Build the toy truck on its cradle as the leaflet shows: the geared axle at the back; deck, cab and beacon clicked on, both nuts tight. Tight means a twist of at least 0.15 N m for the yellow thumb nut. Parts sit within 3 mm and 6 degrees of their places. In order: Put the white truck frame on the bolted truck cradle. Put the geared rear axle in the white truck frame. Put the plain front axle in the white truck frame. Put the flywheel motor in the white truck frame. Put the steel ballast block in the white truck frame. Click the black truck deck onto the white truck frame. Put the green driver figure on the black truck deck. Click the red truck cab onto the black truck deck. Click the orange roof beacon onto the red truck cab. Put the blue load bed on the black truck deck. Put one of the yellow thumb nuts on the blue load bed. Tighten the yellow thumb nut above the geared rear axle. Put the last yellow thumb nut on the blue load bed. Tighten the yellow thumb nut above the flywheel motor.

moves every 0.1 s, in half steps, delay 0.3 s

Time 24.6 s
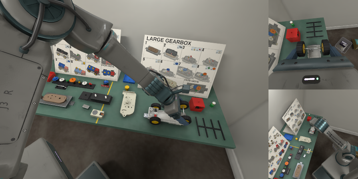C548 R563620322574567489485500401093e460519309

R500500500
R500502500
R500510500498500499500
R500520500
R500528503500500497500
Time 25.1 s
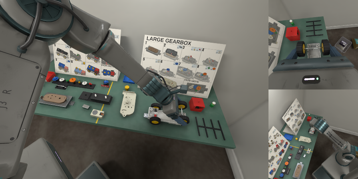C548 R562620322573567489485500401093e458519309

R500532500
R500528500
R500522500
R500518500
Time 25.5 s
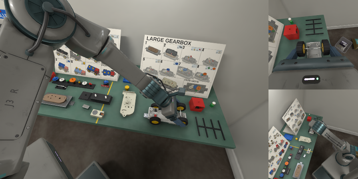C548 R562625322574566488485500401093e457524313

R500514500
R501512498
R501512498
R500512500
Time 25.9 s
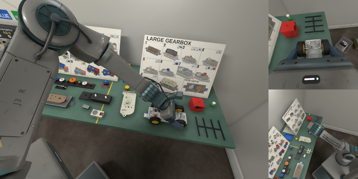C548 R562630322574566488485500401093e456529316

R499510502
hold
hold
R500500500
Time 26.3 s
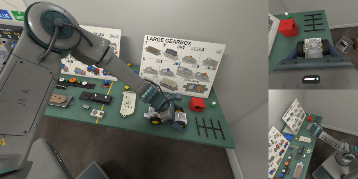C548 R562632322574566488485500401093e456532318

R500500500500500500517
hold
hold
hold
hold
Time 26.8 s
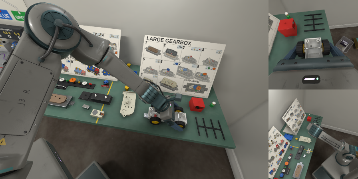C548 R562632322574566488484500401110e455533318

hold
hold
hold
R500482500
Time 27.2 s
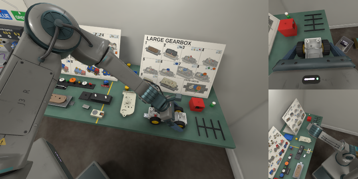C548 R562632322574566488484500401110e455533318

R498462499
R497440497500502500500
R493428497499508502500
R478438495502524501500
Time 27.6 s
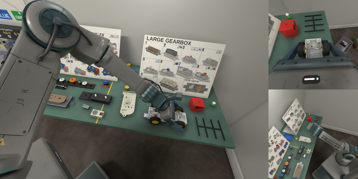C548 R562629322575566489485500401110e456529316

R462456493502540501482
R445476494500552503500
R437486492500560503479
R432490491502564501500
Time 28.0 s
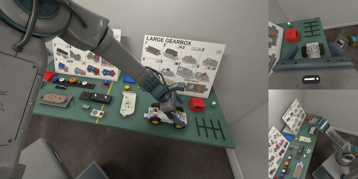C548 R557616321571566477469501405096e459515306

R430492494502564501482
R431494496502564501500
R431496496502564501500e504528521
R429498496500564500500
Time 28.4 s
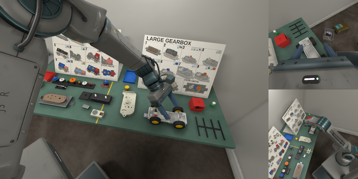C548 R545613320556568452435501424060e460515306

R427500498500564500500
R429500499502564501500
R429502502503564500500
R428502503503566500500
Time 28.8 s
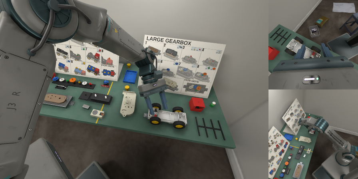C548 R530612319528568433408501462057e460520309

R428504503500566500500
R429504504500564500500
R429504504501564498500
R429506504503566500500
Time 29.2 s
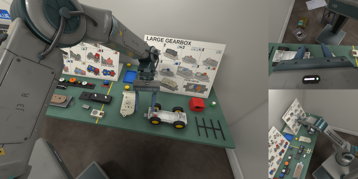C548 R512612319490570429401501514057e464523310

R430508507503566500500e499488492
R433510510501564498500
R432510511501564498500
R433514510501564498500
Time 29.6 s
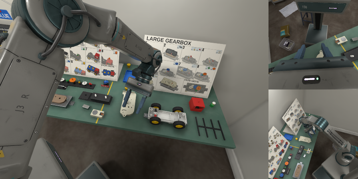C548 R497613320459571442418500558057e464521309

R434516511501564498500
R436518512501564498500
R437518514501564498500e482472480
R440520513501562498500e477472481
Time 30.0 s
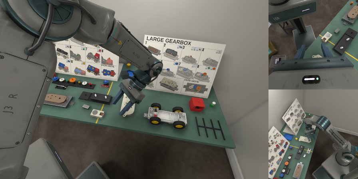C548 R484615323441572464448501586057e463517306

R443520513501558498500e478472480
R453518511501550498500e482476480
R464516507501540498500e486482486
R475512505501528498500
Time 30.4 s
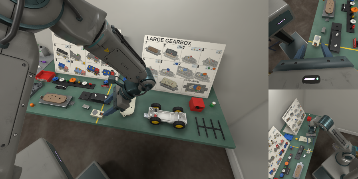C548 R470619325431573495493501600057e460511302

R485508503500518500500
R493502502500508500500
hold
R500500500
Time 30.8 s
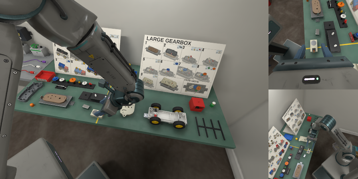C548 R463622327433573514521500598057e456507299

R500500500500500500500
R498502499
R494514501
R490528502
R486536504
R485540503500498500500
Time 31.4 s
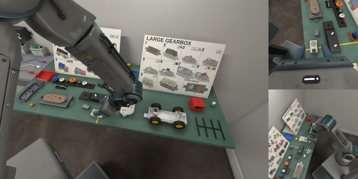C548 R462623327434573515522500598057e456507299

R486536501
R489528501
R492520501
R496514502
